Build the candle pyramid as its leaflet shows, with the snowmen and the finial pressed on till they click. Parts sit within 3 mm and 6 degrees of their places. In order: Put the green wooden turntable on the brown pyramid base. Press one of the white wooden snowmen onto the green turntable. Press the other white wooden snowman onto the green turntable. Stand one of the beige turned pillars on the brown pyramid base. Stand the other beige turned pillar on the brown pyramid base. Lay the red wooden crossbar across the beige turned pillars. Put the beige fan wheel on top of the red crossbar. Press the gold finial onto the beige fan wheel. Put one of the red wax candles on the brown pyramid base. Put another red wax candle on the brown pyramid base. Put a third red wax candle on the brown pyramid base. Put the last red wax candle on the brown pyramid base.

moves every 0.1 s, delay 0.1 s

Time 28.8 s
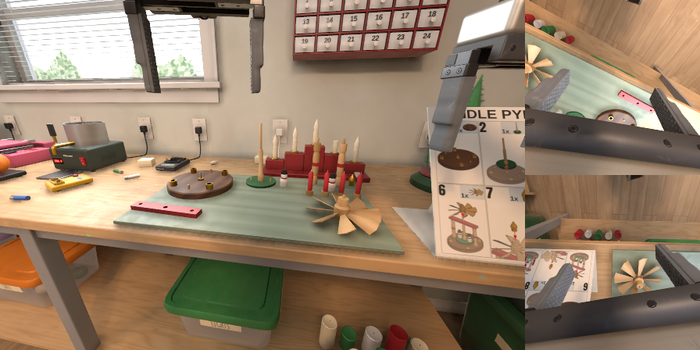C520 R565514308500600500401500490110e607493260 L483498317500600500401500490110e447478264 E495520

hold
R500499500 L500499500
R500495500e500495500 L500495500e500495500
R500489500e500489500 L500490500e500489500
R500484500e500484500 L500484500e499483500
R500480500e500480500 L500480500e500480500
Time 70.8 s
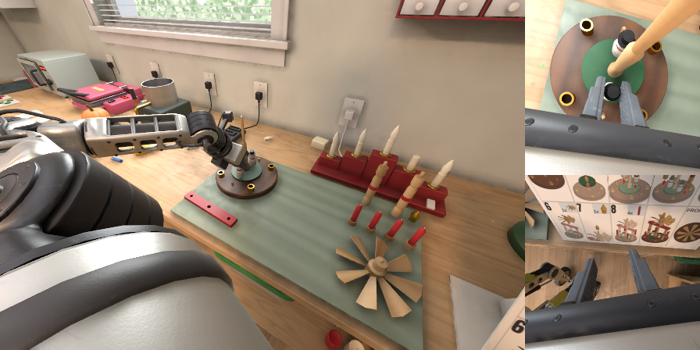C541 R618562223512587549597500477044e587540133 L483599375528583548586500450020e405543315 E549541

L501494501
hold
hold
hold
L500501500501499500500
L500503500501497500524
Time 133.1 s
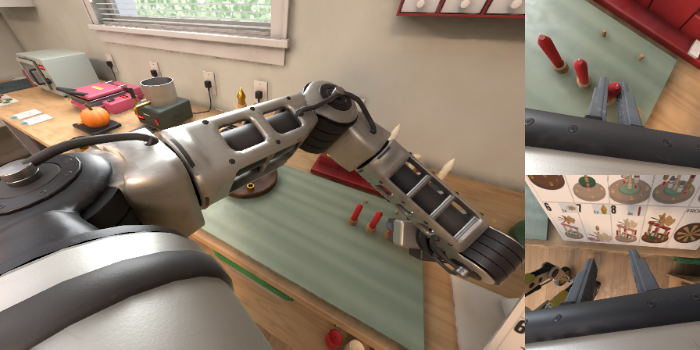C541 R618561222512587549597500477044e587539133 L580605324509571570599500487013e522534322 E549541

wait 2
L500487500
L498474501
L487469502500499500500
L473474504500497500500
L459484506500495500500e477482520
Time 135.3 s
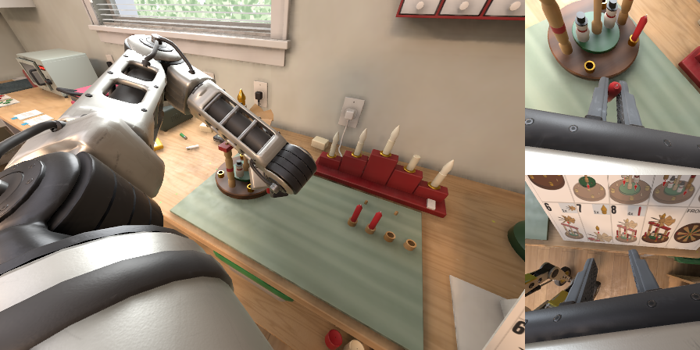C541 R618562222512587549597500477044e587540133 L502589351486571569598500520013e451524345 E549541

L474508525501496500500e462519488
L485516513501498500500e484512494
L495513505e497506498
L499506501
hold
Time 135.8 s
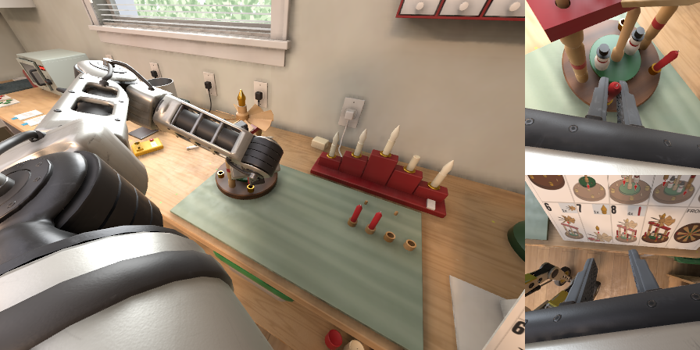C541 R618562222512587549597500477044e587540133 L490593362482571568597500526013e434531340 E549541

hold
hold
hold
L500503500
L500506500
L500507500
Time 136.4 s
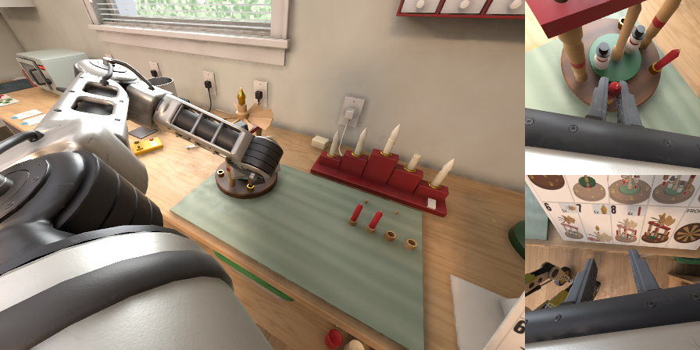C541 R618562222512587549597500477044e587539133 L490593362482571568597500526013e434531340 E549541

L500507500
L500508500
L500509500
L500510500
L500511500e503505502
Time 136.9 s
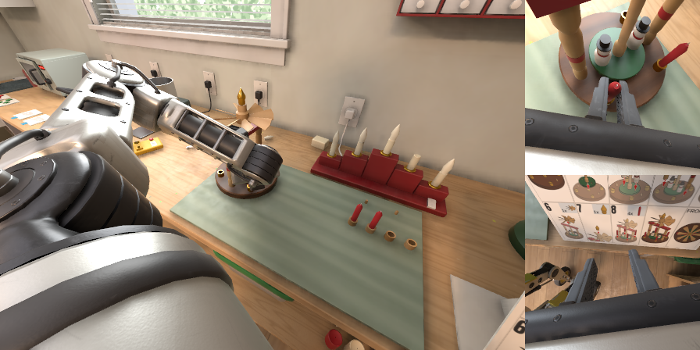C541 R618562222512587549597500477044e587539133 L490598362482571569597500526013e435531341 E549541

L500507500e502505501
Le500503501
hold
hold
L500501500500500500521
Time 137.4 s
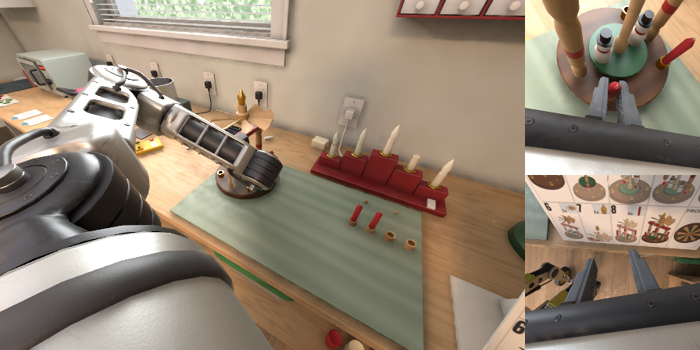C541 R618562222512587549597500477044e587540133 L490600362482570569597500526013e436533341 E549541

hold
hold
hold
L500497500
L500485500
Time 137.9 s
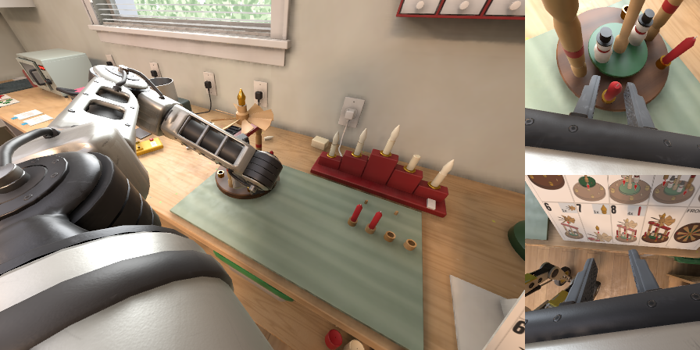C541 R618562222512587549597500477044e587540133 L490601362482570569597500526034e436533341 E549541

L502472499500501500500
L509471497500508500500
L517478495500515500500
L521489494500519500500
L522497493500519500500
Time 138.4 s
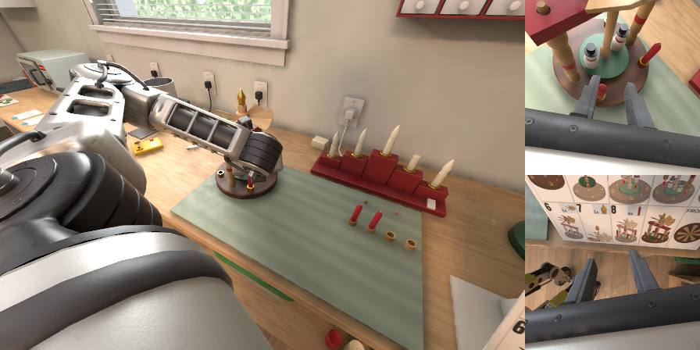C541 R618562222512587549597500477044e587540133 L495589360492571570599500511034e432532339 E549541

L522501492500519500500
L523502492500520500500
L522502492500520500500
L521502492500519500500
L521501491500519500500
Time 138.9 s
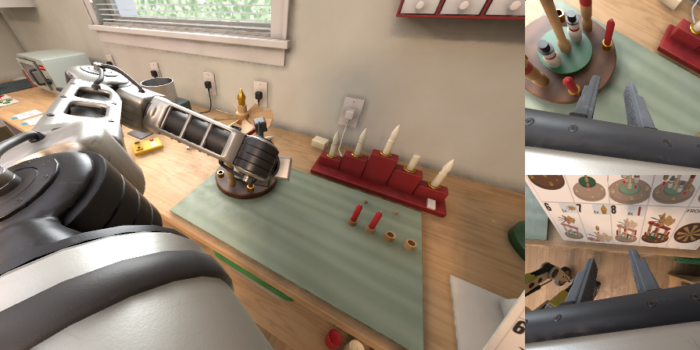C541 R618562222512587549597500477044e587540133 L507589356517571569597500476034e431532338 E549541

L522502491500520500500
L522502491500520500500
L521502491500519500500
L521501490500519499500
L521501490500519499500
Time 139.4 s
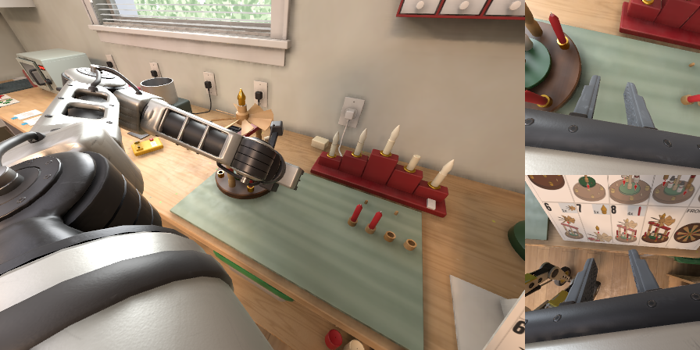C541 R618562222512587549597500477044e587540133 L518590352540571559582501443034e429533338 E549541

L521501490500519500500
L521502490500520500500
L521502489499520500500
L521502490500519500500
L521501490500519500500
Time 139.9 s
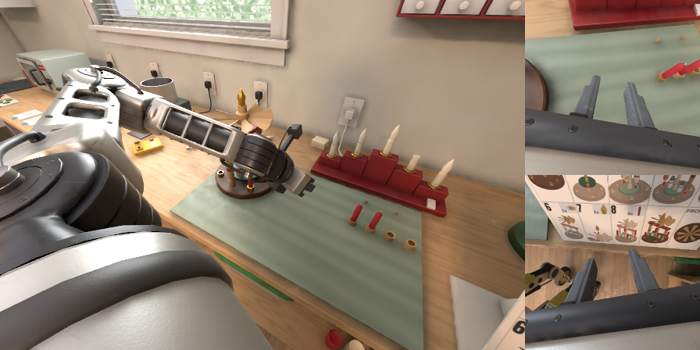C541 R618562222512587549597500477044e587540133 L530591346558571540557500418034e429533338 E549541

L520501489500519500500
L519501489500519499500
Re500501500 L519502489500520500500e511493505
L519502489500520500500e512493506
L519501489500519500500e513495506
